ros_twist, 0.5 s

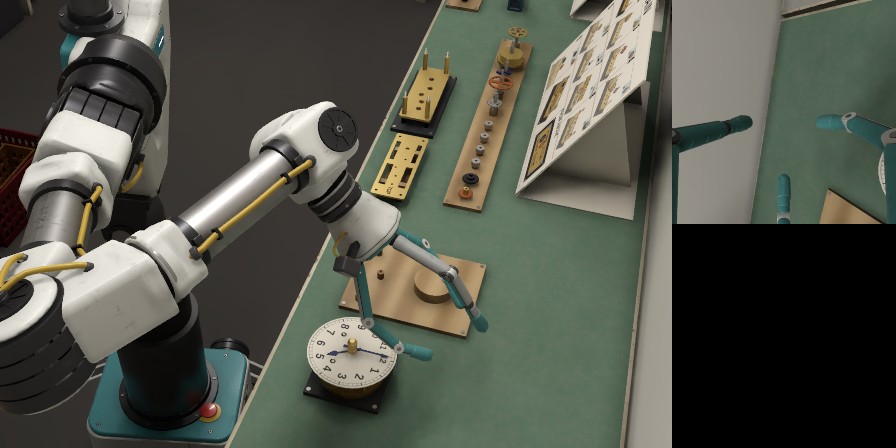R 502 -354 164, 68 -23 -70, -54 49 -68, 80, tips 0 -46 199, 41 23 199, -40 23 199. Camera 407 -1067 983, -5 73 -68, 100 7 0

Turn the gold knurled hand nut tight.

twist: {linear: {x: 0.015, y: -0.005, z: 0.008}, angular: {x: -0.12, y: -0.06, z: 0.08}}
gripper: {position: 0.080}
thumb: {thumb_x: 0.000, thumb_y: 0.000, thumb_z: 0.000}
index: {index_x: 0.000, index_y: 0.000, index_z: 0.000}
middle: {middle_x: 0.000, middle_y: 0.000, middle_z: 0.000}
